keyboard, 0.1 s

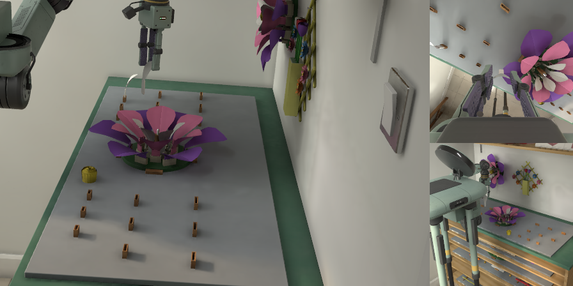R -124 490 1685, -3 100 -1, 52 1 -85, 35. Base. Camera 695, 3 39 92, 100 -8 0

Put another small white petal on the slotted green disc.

> d13 f1 s27 q6 x1
